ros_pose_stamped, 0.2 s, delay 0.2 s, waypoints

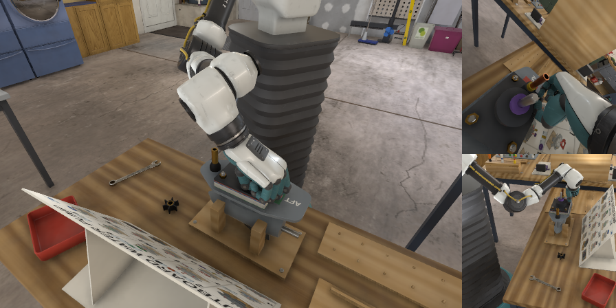R 510 -400 192, 0 0 -100, 74 67 0, 2, tips 18 35 106, 19 60 108, 6 44 73, -10 41 65, -21 40 59. Base. Camera 797 -609 562, -71 35 -61, 44 90 1
pose: {position: {x: 0.5096, y: -0.3996, z: 0.1925}, orientation: {x: 0.405, y: 0.914, z: 0.000, w: 0.000}}
gripper: {position: 0.0016}
thumb: {thumb_x: 0.0181, thumb_y: 0.0350, thumb_z: 0.1056}
index: {index_x: 0.0186, index_y: 0.0597, index_z: 0.1079}
middle: {middle_x: 0.0061, middle_y: 0.0436, middle_z: 0.0734}
ring: {ring_x: -0.0103, ring_y: 0.0405, ring_z: 0.0650}
little: {little_x: -0.0215, little_y: 0.0395, little_z: 0.0588}
base: {forward: 0.0000, left: 0.0000, turn_left: 0.000}

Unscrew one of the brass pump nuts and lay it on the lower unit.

pose: {position: {x: 0.5106, y: -0.3989, z: 0.1917}, orientation: {x: 0.206, y: 0.979, z: -0.004, w: 0.001}}
gripper: {position: 0.0001}
thumb: {thumb_x: 0.0181, thumb_y: 0.0380, thumb_z: 0.1046}
index: {index_x: 0.0196, index_y: 0.0547, index_z: 0.1059}
middle: {middle_x: 0.0061, middle_y: 0.0433, middle_z: 0.0712}
ring: {ring_x: -0.0103, ring_y: 0.0405, ring_z: 0.0630}
little: {little_x: -0.0206, little_y: 0.0395, little_z: 0.0573}
